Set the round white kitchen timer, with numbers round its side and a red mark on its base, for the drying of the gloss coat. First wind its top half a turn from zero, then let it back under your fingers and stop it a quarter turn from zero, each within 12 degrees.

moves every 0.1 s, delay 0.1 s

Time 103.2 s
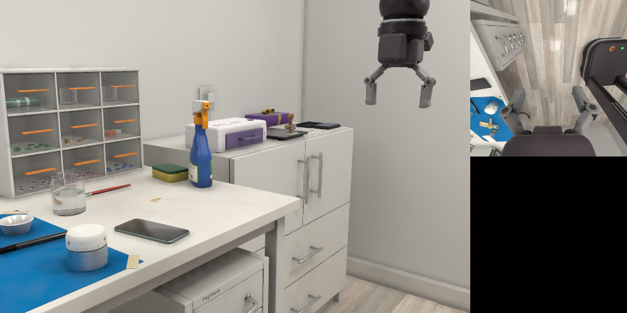C512 R566513426500600500578500438070e578464403

hold
R492500500500496500500
R480500499500490500500
R465500498500482500500
R451500497500475500500
R443500497500471500500
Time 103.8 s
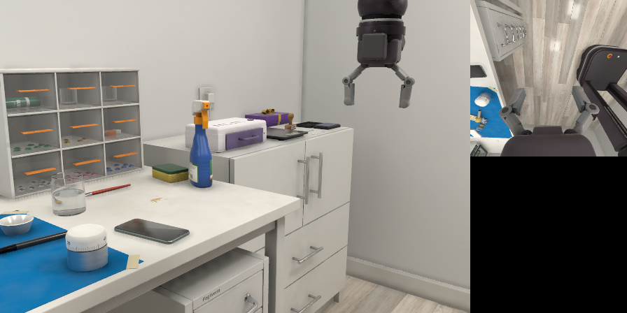C512 R552513425500600500591500459070e565464403

R441500496500470500500
R441500496500470501500
R441500496500470501500
R441500497500470500500
R442500497499470500500
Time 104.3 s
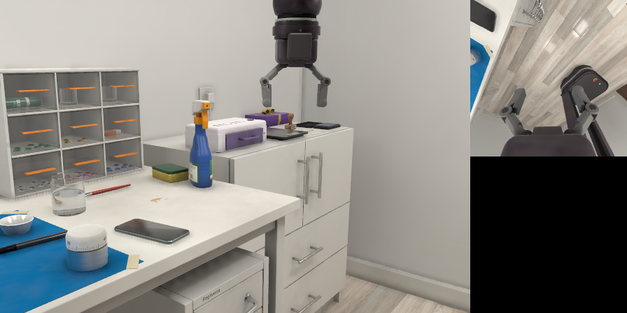C512 R520513423500600501599500514070e536464403

R442500496499470501500
R442500496500470501500
R441500496500470500500
R441500497500470500500
R441500497500470501500
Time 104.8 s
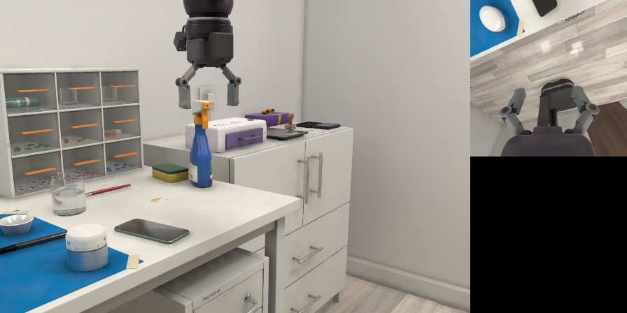C512 R488513421500600500576500565070e506464403

R441500497500470501500
R441500496500470500500
R442500496500470500500
R447500497500473501500
R455500497500477501500
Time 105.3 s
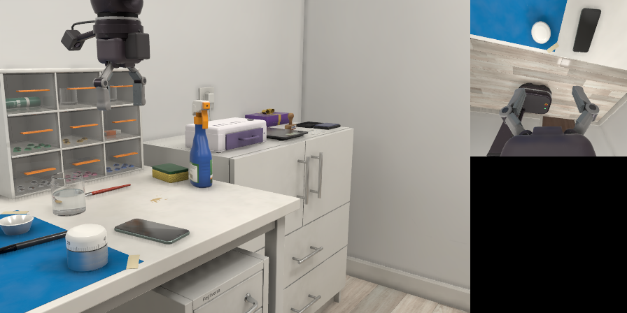C512 R457513419500600500532500595070e477464403

R465500498500482500500
R474500498500487500500
R485500499500492500500
R495500500
hold
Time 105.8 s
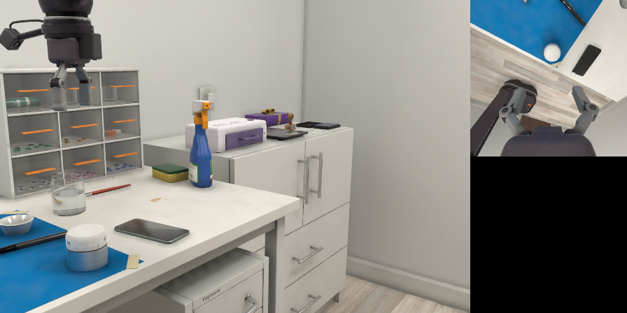C512 R445513418501600500510500599070e465464402

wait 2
R500501500
R500506500e501506501
R500512500e501512501
R500518501e501518501
R500523501e501521501
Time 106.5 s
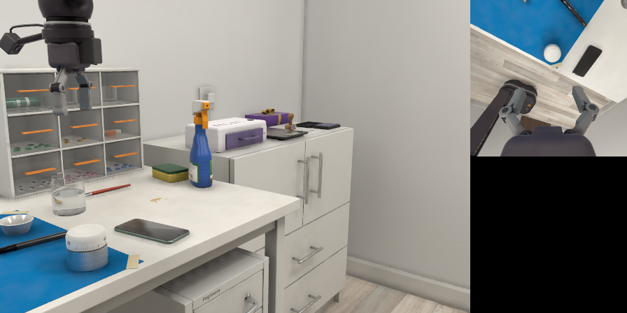C512 R445517418500600500511500599070e465469402

R500528500e501522500
R500529500e501522500
R500528500e501522500
R501529500e501522500
R501528500e501522500
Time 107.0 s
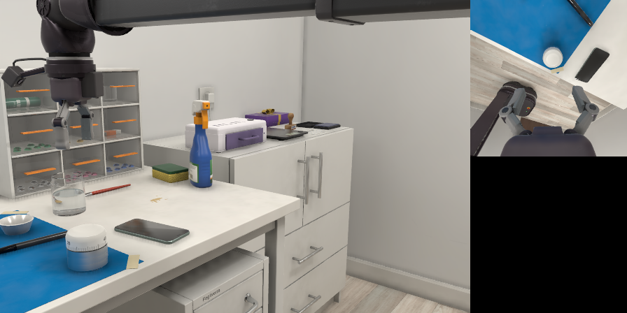C512 R445529418500600500511500599070e465482402

R500529500e501522500
R500528500e500522500
R500529500e500522500
R500529500e501522500
R500528500e500522500
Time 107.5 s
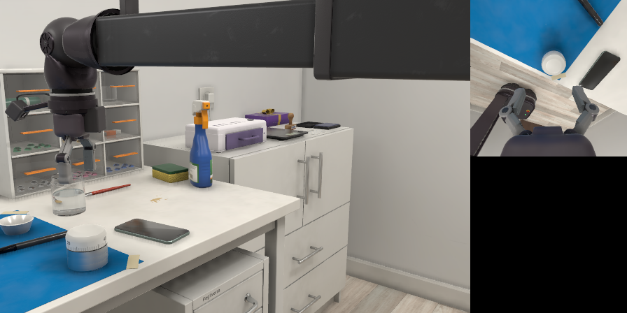C512 R445542418500600500511500599070e465494402

R500528500e501522500
R500528500e501522500
R500527500e501522500
R500523500e501522500
R500517500e501517501
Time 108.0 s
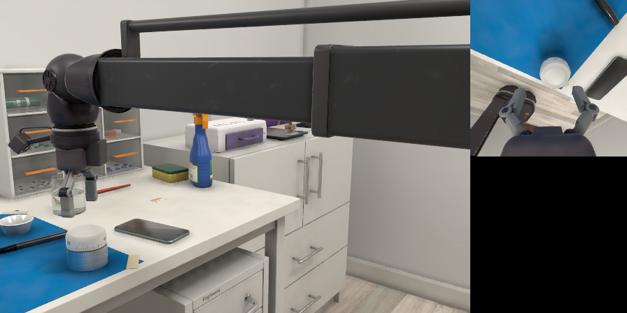C512 R445554418500600500511500599070e465507402

R501508500e501509501
R501501500
hold
hold
R500500501
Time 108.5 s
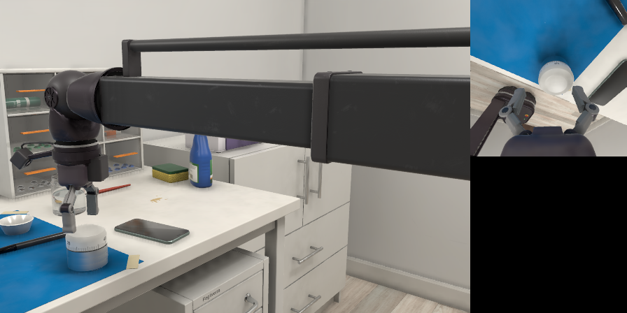C512 R445557418500600500511500599070e465509402

R500500507
R501500512
R501500509
R500500503
hold
R500500500
